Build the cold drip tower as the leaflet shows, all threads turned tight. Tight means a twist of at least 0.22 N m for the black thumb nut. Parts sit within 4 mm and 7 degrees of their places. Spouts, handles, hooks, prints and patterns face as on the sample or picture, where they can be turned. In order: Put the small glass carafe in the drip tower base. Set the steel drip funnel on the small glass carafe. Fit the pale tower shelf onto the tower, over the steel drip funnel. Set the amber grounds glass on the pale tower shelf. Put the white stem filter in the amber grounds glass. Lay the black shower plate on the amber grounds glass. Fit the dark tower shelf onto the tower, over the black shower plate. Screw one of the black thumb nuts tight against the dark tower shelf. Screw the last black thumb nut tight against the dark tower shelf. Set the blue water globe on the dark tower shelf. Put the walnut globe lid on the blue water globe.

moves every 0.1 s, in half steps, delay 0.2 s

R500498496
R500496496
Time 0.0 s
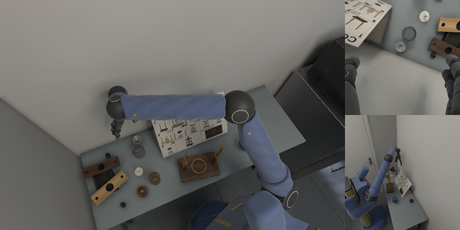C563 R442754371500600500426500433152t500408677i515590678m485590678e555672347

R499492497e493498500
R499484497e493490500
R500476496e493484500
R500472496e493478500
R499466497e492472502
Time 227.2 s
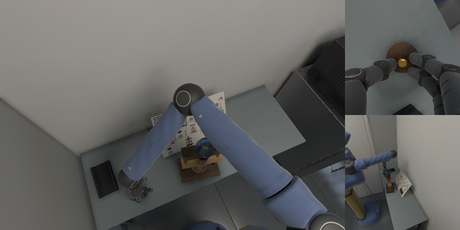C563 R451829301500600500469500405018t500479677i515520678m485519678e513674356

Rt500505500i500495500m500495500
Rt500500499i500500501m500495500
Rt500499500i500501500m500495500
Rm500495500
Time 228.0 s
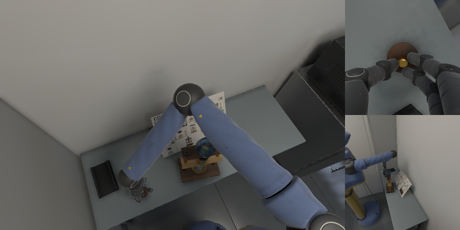C563 R451829301500600500469500405009t500482677i515517678m485509678e513674356

hold
Rt500506498
hold
hold
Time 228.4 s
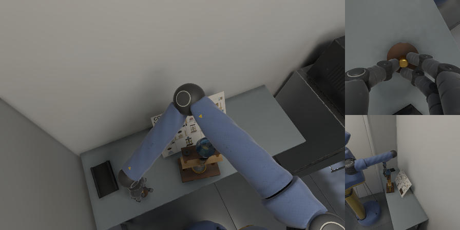C563 R451829301500600500469500405004t500484676i515516678m485506676e513674356

R499480497
R499458497
R499428497
R501406498498500499500e517434504
R499392497e523422505
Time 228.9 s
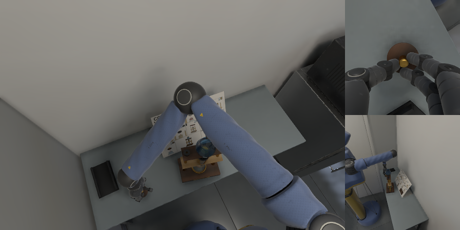C563 R451823301500600500469500405004t500484676i515516678m485506676e515669357

R501388498e525420502
R500384500i500491497e528420501
R501386498e531422500
R504386500e535424501
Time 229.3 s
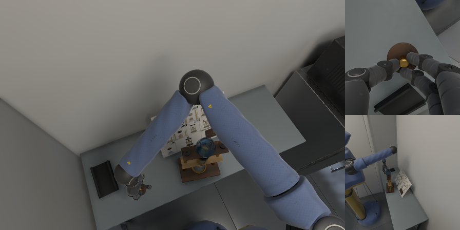C563 R451800301500600500469500405004t500484676i515516678m485506676e521651358

R509386501e539424499
R517386506499500497500e547424501
R527390510e556428505
R543402518e571436515
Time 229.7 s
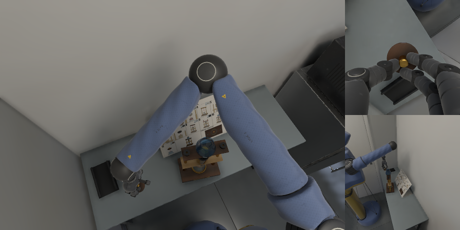C563 R453776302500600500469500405004t500484676i515516678m485506676e529633357

R559412526498500499500e585442519
R574422533e596450523
R582434535e601458524
R585438538499500497500e605462522
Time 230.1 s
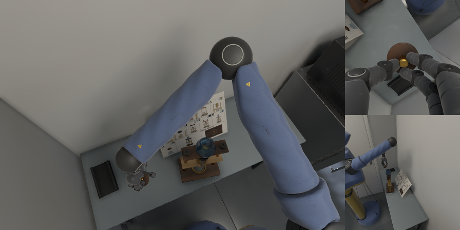C563 R463756307500600499469499405004t500484676i515516678m485506676e548619361

R586436536e609464519
R582432535499500497500e612464514
R578428533e612464507
R578426533e613468501
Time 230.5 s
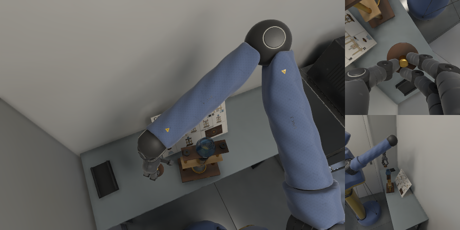C563 R482742315500600499469499405004t500484676i515516678m485506676e572611365

R576426534499500497500e615470498
R577428535e613474494
R582432535e617478491
R588446537499500497500e619492492
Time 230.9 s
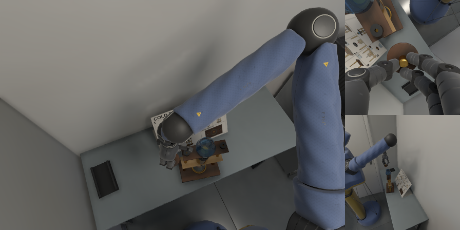C563 R499727323500600498469498405004t500484676i515516678m485506676e597603364

R593462540e620504494
R597486541e615520498
R594506538e606532501
R574520528e581534504
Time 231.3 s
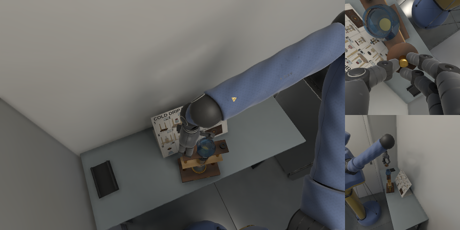C563 R519717331500600498469498405004t500484676i515516678m485506676e623603362

R551522521
R523514508
hold
hold
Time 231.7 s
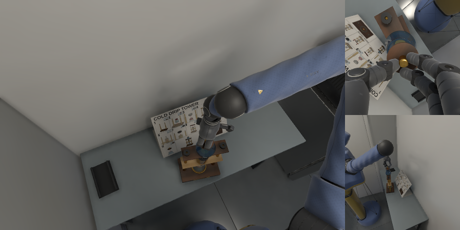C563 R533721337500600497469498405004t500484676i515516678m485506676e635609362

hold
hold
R501500498497500501500
R501504498
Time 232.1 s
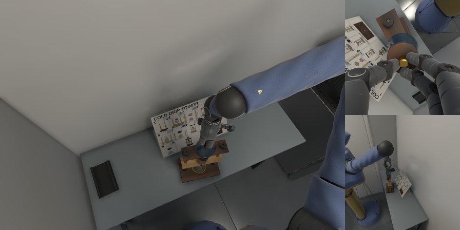C563 R533721337501600498469498405004t500484676i515516678m485506676e635609362

R499508497497500501500
R498510496
R498508496
R499508494
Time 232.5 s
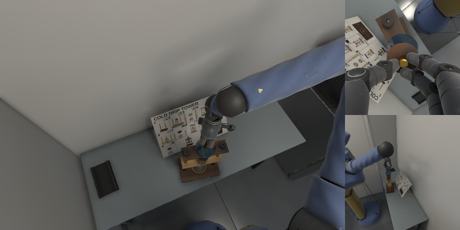C563 R533723338501600496470496405004t500484676i515516678m485506676e636611363

R499508494
R500508496
R499504497
R499498497t500504499i500490497
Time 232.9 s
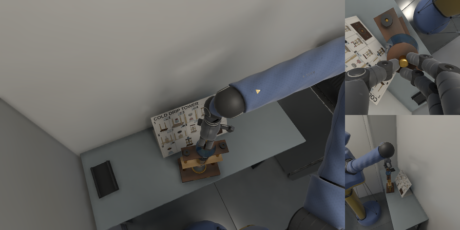C563 R533725337501600496470496405004t500484676i515516678m485506676e635612364

hold
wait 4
R500496496t500503499i500493497
Rt500501500i500498499
Rt500499500i500501500m500501500
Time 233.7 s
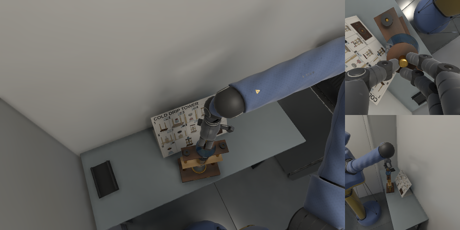C563 R533725338501600496470496405004t500484676i515516679m485506676e635612364

R498496496t500498500i500502500m500503500
Rt500497500i500503500m500504500
Rt500496500i500504500m500505501
R500496496t500489499i500510499m500517501
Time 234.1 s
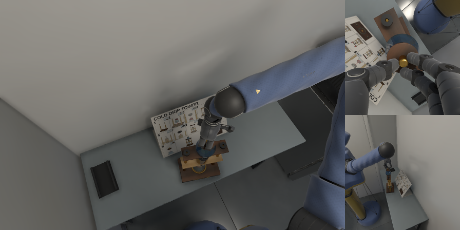C563 R533725338501600496470496405008t500482677i515518679m485507676e635612364

Rt500491500m500517502
Ri500506500
Ri500502500
Rm500503500
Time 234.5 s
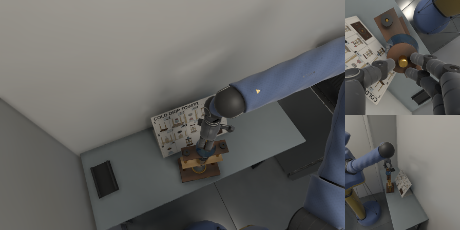C563 R533724337501600496470496405027t500473676i515525678m485520677e635612364

hold
hold
R499480497
R499460497
R499440494
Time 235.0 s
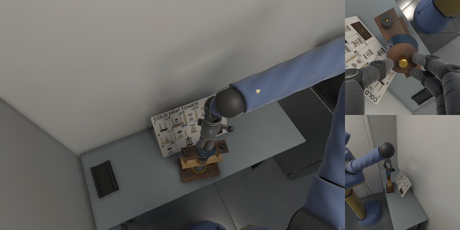C563 R533724338501600496470496405033t500472677i515527678m485527678e636611364

R499430494e521458466
R499434494e519444455
R499450494e514460466
R498472496e510486488
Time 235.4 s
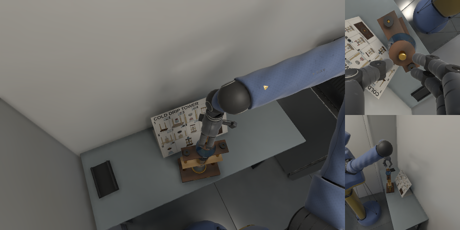C563 R533712338500600496469496405033t500472677i515527678m485527678e639602357

hold
hold
hold
hold
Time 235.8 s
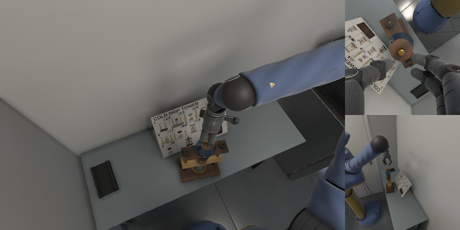C563 R533707338501600496469496405033t500472677i515527678m485527678e639600355

hold
hold
hold
hold
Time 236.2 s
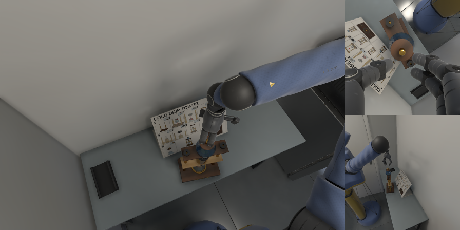C563 R533707337501600496469496405033t500472677i515527678m485527678e639600355

hold
hold
hold
hold
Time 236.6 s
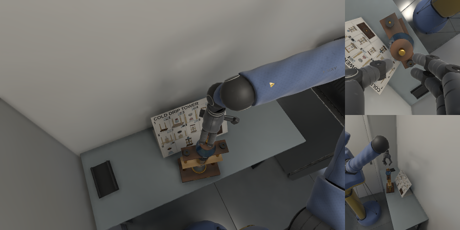C563 R533707338501600496469496405033t500472677i515527678m485527678e639600355

hold
hold
hold
hold
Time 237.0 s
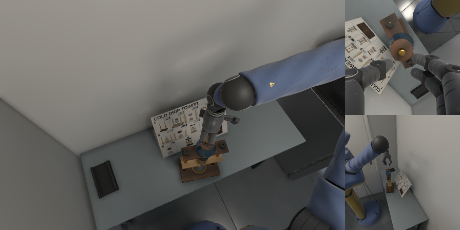C563 R533707337501600496469496405033t500472677i515527678m485527678e639600355

hold
hold
hold
hold
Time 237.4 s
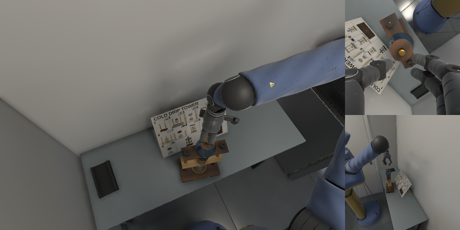C563 R533707337501600496469496405033t500472677i515527678m485527678e639600355

done
